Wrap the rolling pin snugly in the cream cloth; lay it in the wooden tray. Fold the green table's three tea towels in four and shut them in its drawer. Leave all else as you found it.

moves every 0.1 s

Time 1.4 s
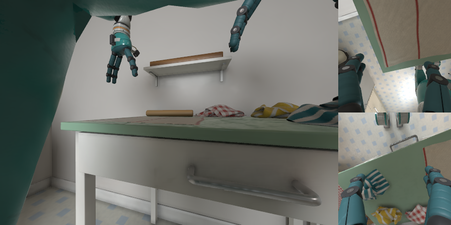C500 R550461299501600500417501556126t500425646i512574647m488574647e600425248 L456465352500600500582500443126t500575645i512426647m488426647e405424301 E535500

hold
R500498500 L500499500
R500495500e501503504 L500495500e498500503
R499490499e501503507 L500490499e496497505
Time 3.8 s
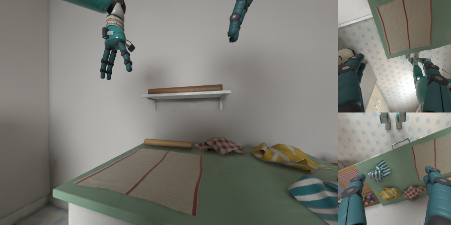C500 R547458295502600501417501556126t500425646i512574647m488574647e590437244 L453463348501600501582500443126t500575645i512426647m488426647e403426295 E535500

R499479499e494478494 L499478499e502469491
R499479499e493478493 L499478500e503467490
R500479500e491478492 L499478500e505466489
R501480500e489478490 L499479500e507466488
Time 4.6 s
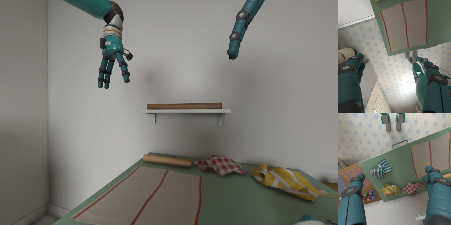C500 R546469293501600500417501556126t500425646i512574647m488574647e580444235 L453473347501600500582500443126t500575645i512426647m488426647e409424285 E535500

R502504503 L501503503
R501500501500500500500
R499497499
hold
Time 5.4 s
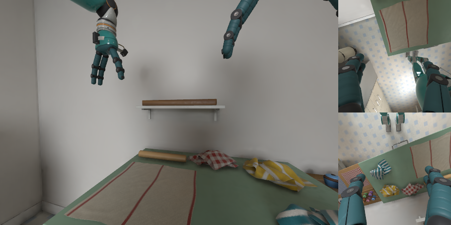C504 R542468297500600500414500551126t500425646i512574647m488574647e579443240 L445472344500600500586500449126t500575645i512426647m488426647e406422279 E531504

E408583
E393596
E398592
E423569
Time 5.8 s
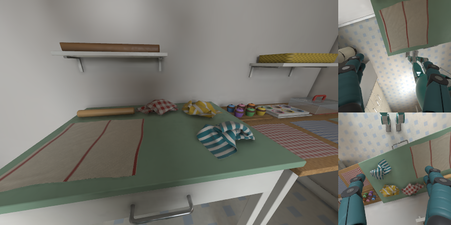C526 R508459308500600500400500509126t500425646i512574647m488574647e565433273 L400462309500600500600500490126t500575645i512426647m488426647e392412235 E506526

hold
hold
hold
R500499500
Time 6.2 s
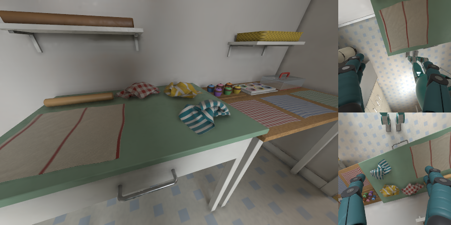C531 R499456309500600500400500499126t500425646i512574647m488574647e560431280 L392460299500600500600500501126t500575645i512426647m488426647e392410224 E500531

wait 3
B500501501
B502504504
B504510508
B506516513
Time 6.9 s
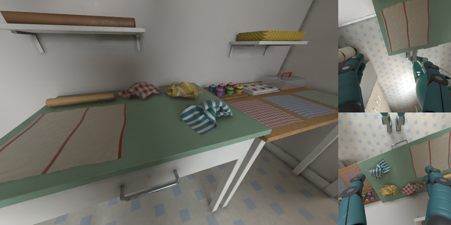C531 R499456309500600500400500499126t500425646i512574647m488574647e559431280 L392460299500600500600500501126t500575645i512426647m488426647e391410224 E500531

B508521518
B509525522
B510528525
B512531527
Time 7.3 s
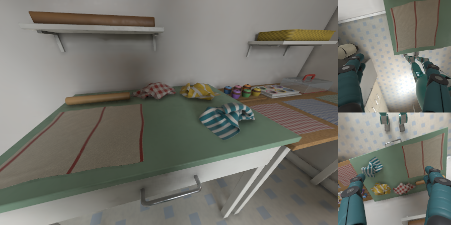C531 R499456309500600500400500499126t500425646i512574647m488574647e560431280 L392460299500600500600500501126t500575645i512426647m488426647e392410224 E500531

B513534529
B513536531
B513536532
B513536531
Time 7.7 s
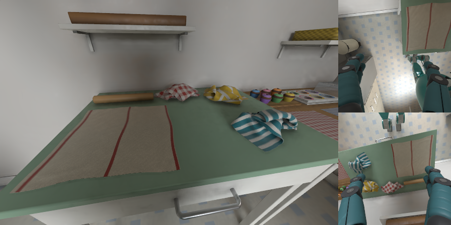C531 R499456309501600500400501499126t500425646i512574647m488574647e560431280 L392460299500600500600500501126t500575645i512426647m488426647e392410224 E500531

B512535530
B512533529
B511530527
B510527523
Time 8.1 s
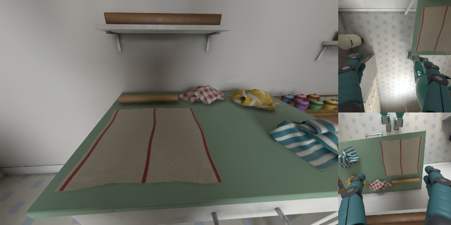C531 R499456309501600500400501499126t500425646i512574647m488574647e560431280 L392460299500600500600500501126t500575645i512426647m488426647e392410224 E500531

B508522520
B507518516
L502499499 B505513511
B503508506
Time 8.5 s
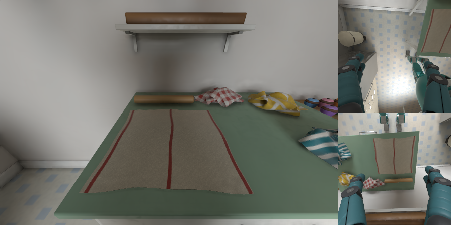C531 R499456309501600500400501499126t500425646i512574647m488574647e559431280 L392460299500600500600500501126t500575645i512426647m488426647e391410224 E500531

hold
hold
hold
E500511
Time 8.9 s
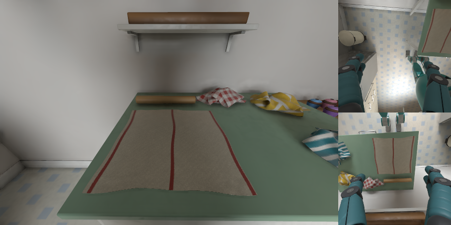C531 R499456309500600500400500499126t500425646i512574647m488574647e560431280 L392460299500600500600500501126t500575645i512426647m488426647e392410224 E500531

E500530
E500546
E500545
hold
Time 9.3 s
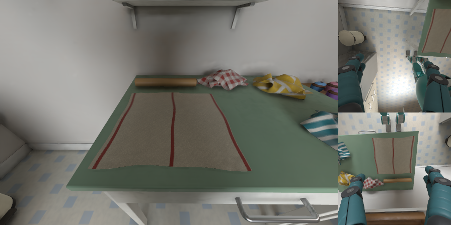C540 R499453310500600500400500499126t500425646i512574647m488574647e560427281 L392457300500600500600500501126t500575645i512426647m488426647e392407225 E500540

hold
hold
hold
hold
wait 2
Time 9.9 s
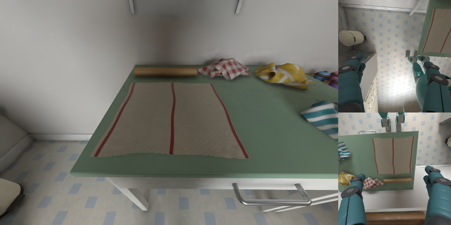C543 R499451311500600500400500499126t500425646i512574647m488574647e560426282 L392455301500600500600500501126t500575645i512426647m488426647e392405226 E500543

B501501504
B502502515
B503502531
B504503547
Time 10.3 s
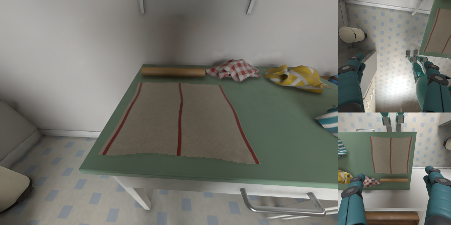C543 R499451311500600500400500499126t500425646i512574647m488574647e561426280 L392455301500600500600500501126t500575645i512426647m488426647e392405228 E500543

B506504558
B507505564
B506505564
B506505559
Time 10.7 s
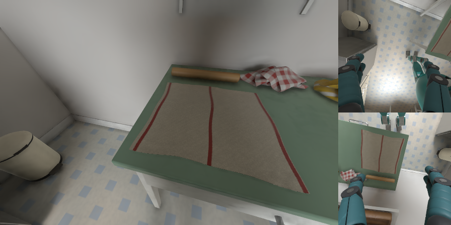C543 R499452311501600500400501499126t500425646i512574647m488574647e562426280 L392456301500600500600500501126t500575645i512426647m488426647e393405228 E500543

B505504550
B503503536
B501501518
hold
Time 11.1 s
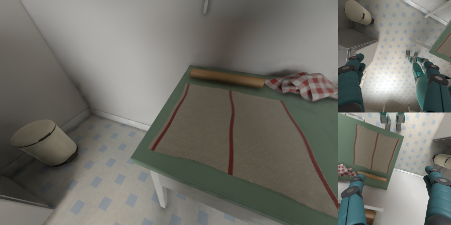C543 R499451311501600500400501499126t500425646i512574647m488574647e560426282 L392456301500600500600500501126t500575645i512426647m488426647e392406226 E500543

hold
hold
hold
hold
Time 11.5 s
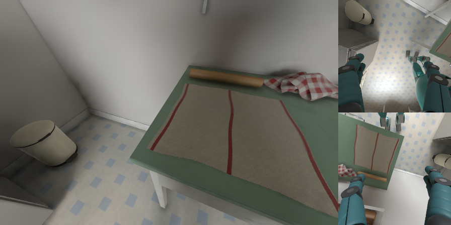C543 R499451311500600500400500499126t500425646i512574647m488574647e560426282 L392455301500600500600500501126t500575645i512426647m488426647e392405226 E500543

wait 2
E496500
E479498
E453496
E432494
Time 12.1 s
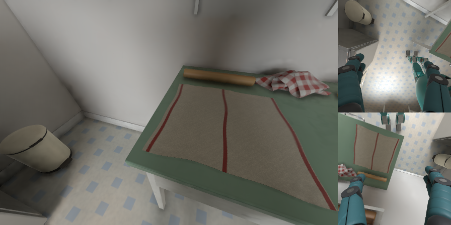C543 R493452310500600500400500491126t500425646i512574647m488574647e555426286 L386456292500600500600500509126t500575645i512426647m488426647e392406217 E496543

E430494
E450496
hold
hold
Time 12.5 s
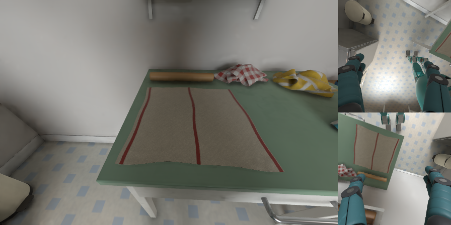C541 R473452306500600500406500467126t500425646i512574647m488574647e540427297 L374456262500600500595500532126t500575645i512426647m488426647e398406191 E482541

hold
hold
hold
hold
R504507504501506502500t500501500e511500503
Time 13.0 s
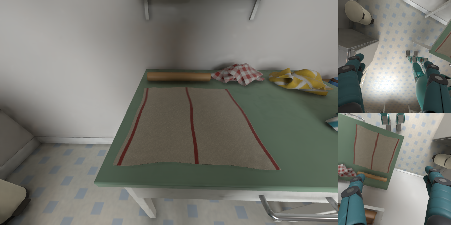C541 R472452305500600501406500467126t500425646i512574647m488574647e539427298 L374456261500600500594500534126t500575645i512426647m488426647e399406190 E481541

R509514508501511503500t500504502i500497501m500497501e522499506
R511518511501513504500t500502500i500498500m500498500e525499506
R510519511501513504500t500505502i500496502m500496502e524500505
R510517510501513504500t500501499i500498499m500498499e522502505
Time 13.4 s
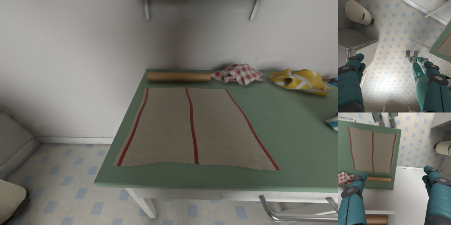C541 R477460310495600503401495486125t500429647i512571648m488571648e549426300 L374456261500600500594500533126t500575645i512426647m488426647e399406190 E481541

R510519510501514503500t500503501i500497501m500497501
R510519511501514503500t500510503i500492502m500492502
R510518510501513504500t500502499i500499499m500499499
R510518510501513504500t500503500i500498500m500498500
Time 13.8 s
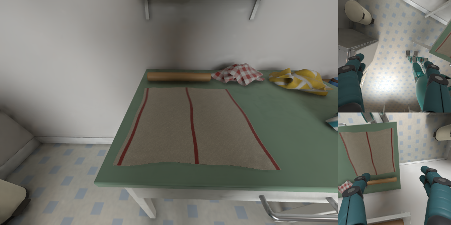C541 R481468315490599506401490507114t500435648i512566648m488566648e557430303 L374456261500600500594500534126t500575645i512426647m488426647e399406190 E481541

R510518510501513503500t500496497i500503498m500503498
R510518510501513503500t500500499i500500499m500500499
R510519510501513504500t500508501i500493501m500493501
R510518510502513504500t500501500i500501500m500501500
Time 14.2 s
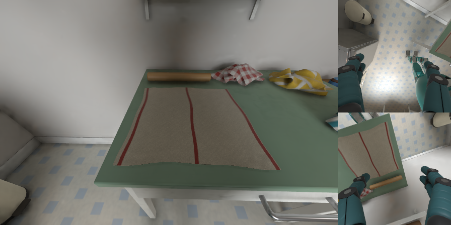C541 R485477319486599510405484526109t500437647i512563648m488563648e565435305 L374456261500600500594500534126t500575645i512426647m488426647e399406190 E481541

R510518510502513503500t500507501i500496501m500496501
R510518511501513503500t500498499i500500499m500500499
R509518510501513504500t500501500i500498500m500498500
R510519510501513504500t500509501i500493501m500493501e515506500
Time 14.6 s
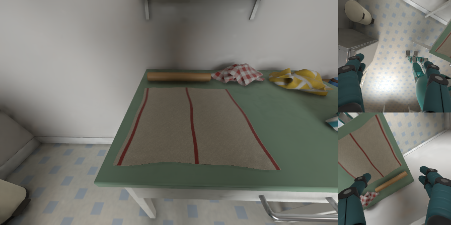C541 R489485324484597515413478545107t500438647i512563648m488563648e572439306 L374456261500600500594500534126t500575645i512426647m488426647e399406190 E481541

R510518510501513504500t500501499i500498499m500498499
R510518510501513503500i500499499m500499499
R509518510502513503500t500499499i500501499m500501499
R509519510502513504500t500499499i500499499m500499499
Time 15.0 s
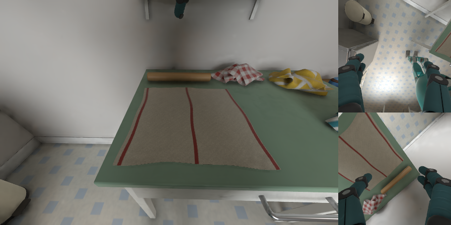C541 R493493329482596521425473560102t500441646i512560647m488560647e577442306 L374456261500600500594500534126t500575645i512426647m488426647e399406190 E481541

R510519510501513504500t500505500i500496500m500496500
R510518510501514504500t500501500i500498500m500498500
R509518510501513503500t500505500i500497500m500497500
R510519510501513503500t500512500i500491501m500491501
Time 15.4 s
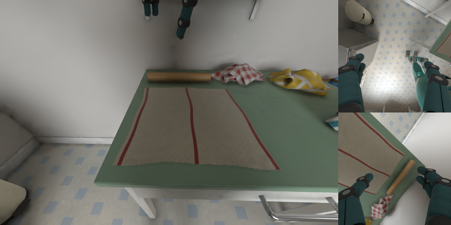C541 R497501334482595526440468574095t500445646i512556647m488556647e582446306 L374456261500600500594500534126t500575645i512426647m488426647e399406190 E481541

R510518510502513504500t500499500i500499500m500499500
R510518510502513504500t500503500i500495500m500495500
R510518510501513503500t500496499i500500499m500501499
R509518510501513503500t500503500i500497500m500497500e505506499
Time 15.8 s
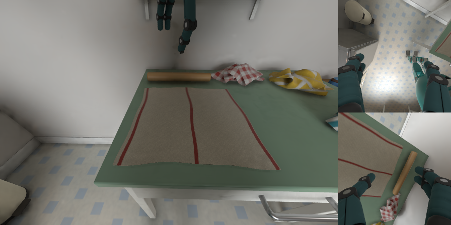C541 R502509338482593531458464584088t500447646i512552647m488552647e585450305 L374456261500600500594500534126t500575645i512426647m488426647e399406190 E481541

R509519511501513504500t500500499i500500499m500500499
R508519515501510504500
R506519520500508504500t500499500
R505519521500507504500t500501500i500499500m500499500
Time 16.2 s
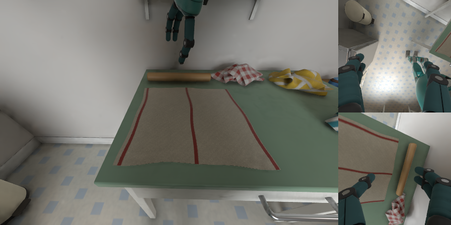C541 R505517346482592534474462589087t500448645i512551646m488552646e587455305 L374456261500600500594500533126t500575645i512426647m488426647e399406190 E481541

R505519521501506505500t500500501
R505519522501506505500t500504500i500495501m500495501
R506518522500506505500t500503500i500497501m500497501
R506519521500506504500t500506499i500495500m500494500
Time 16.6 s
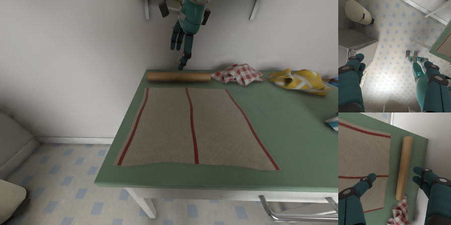C541 R506525354479591536484460590081t500450646i512548647m488548647e588461305 L374456261500600500594500533126t500575645i512426647m488426647e399406190 E481541

R505519521501506504500t500501500i500498500m500498500
R505519521501506505500t500502500i500497500m500497500
R505518521500506505500t500509500i500492500m500492500
R505518521500506505500t500501500i500499500m500499500e496510501
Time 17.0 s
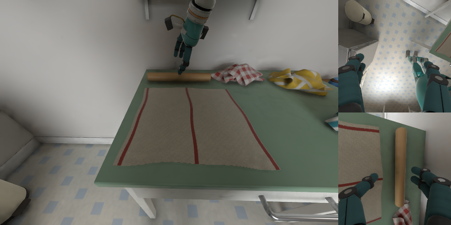C541 R509534365475589538496460591069t500457646i512542647m488542647e587467305 L374456261500600500594500533126t500575645i512426647m488426647e399406190 E481541

R505518520500506504500t500506500i500494500m500494500
R504511512t500497500i500503500m500503500
R501503504501501501500
hold
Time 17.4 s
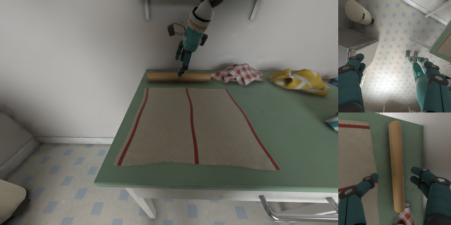C541 R510538369474588540502459591071t500455646i512544647m488544647e586469306 L374456261500600500594500534126t500575645i512426647m488426647e399406190 E481541

Rt500498500
hold
hold
R500501500
R500502500
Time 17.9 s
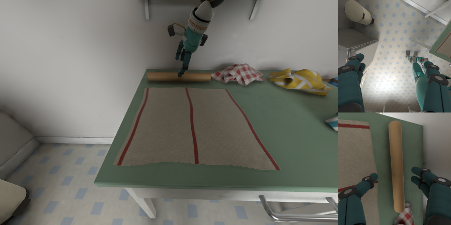C541 R510538369475588540502459591073t500454646i512545647m488544647e586469306 L374456261500600500594500534126t500575645i512426647m488426647e399406190 E481541

hold
hold
hold
R501504505498500500500t500501500i500499500m500499500
R501509511495500500500i500500499m500500499
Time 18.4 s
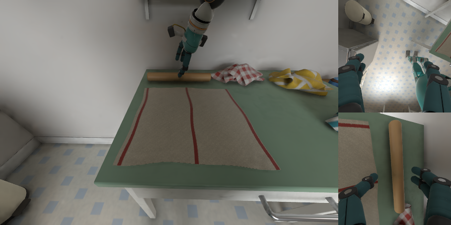C541 R510539370475589539502460592073t500454646i512545647m488544647e585470306 L374456261500600500594500533126t500575645i512426647m488426647e399406190 E481541

R501511514494500499500t500504500i500497500m500497500
R501511514495500499500t500502500i500498500m500498500
R501511514495500500500t500506500i500495500m500495500
R501511513495501499500t500501500i500499500m500499500
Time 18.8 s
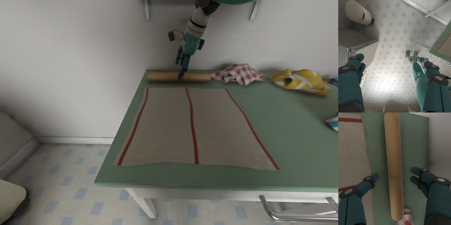C541 R510544376475592531501468595067t500457646i512542646m488542647e577474307 L374456261500600500594500534126t500575645i512426647m488426647e399406190 E481541

R501510509496501499500t500499500
R500509505497500500500t500498500
R501510504497500500500t500499500
R501510504497500499500
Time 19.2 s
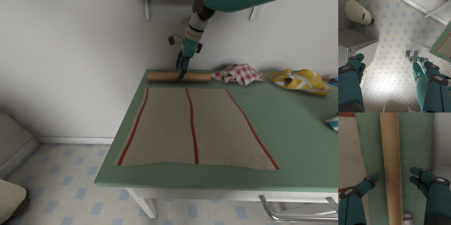C541 R510549379476594525501474597067t500457646i512541646m488541646e571477307 L374456261500600500594500533126t500575645i512426647m488426647e399406190 E481541

R500510503497500499500
R500510503497500499500t500501500
R500510503497501500500
R501509503497501500500
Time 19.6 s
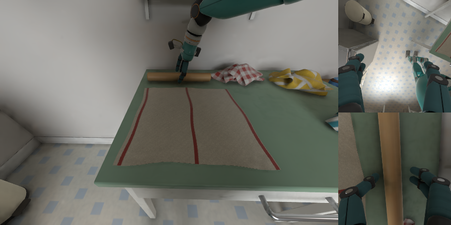C541 R510553380477595521501479598067t500458646i512541646m488541646e564480307 L374456261500600500594500534126t500575645i512426647m488426647e399406190 E481541

R501506501
hold
hold
R500501501t500504500i500496500m500496500
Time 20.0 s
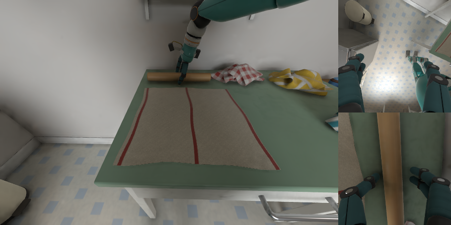C541 R511554380477595519502481598066t500458645i512541646m488541646e562481307 L374456261500600500594500534126t500575645i512426647m488426647e399406190 E481541

Rt500512500i500488500m500488500
Ri500488500m500488500
Rt500512500i500488500m500488500
Rt500501500i500499500m500499500
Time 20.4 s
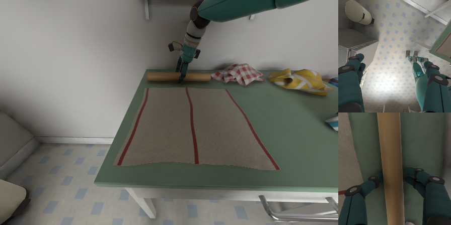C541 R511555380477595519502481598044t500469646i512530647m488530647e562481307 L374456261500600500594500533126t500575645i512426647m488426647e399406190 E481541

R500500500500500500500t500506498i500497499m500497499
R500500500t500513495i500492497m500492497
Rt500524492i500481495m500481495
hold
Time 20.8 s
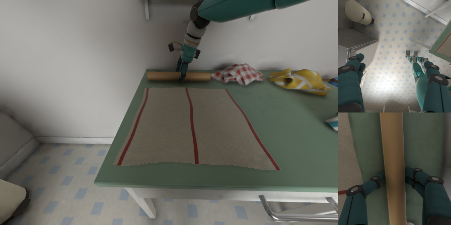C541 R511555380477596519502481598037t500474644i512527646m488527646e561481307 L374456261500600500594500534126t500575645i512426647m488426647e399406190 E481541

hold
hold
R500496498
R500493495
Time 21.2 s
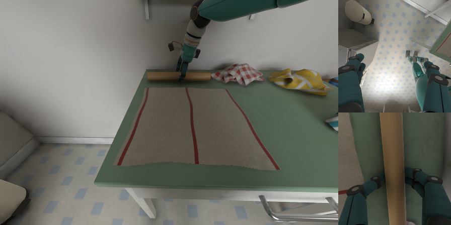C541 R511554380478596519502481598036t500474645i512527646m488527646e562481307 L374456261500600500594500534126t500575645i512426647m488426647e399406190 E481541

R500491494
R499491494
R500490494
R500490492
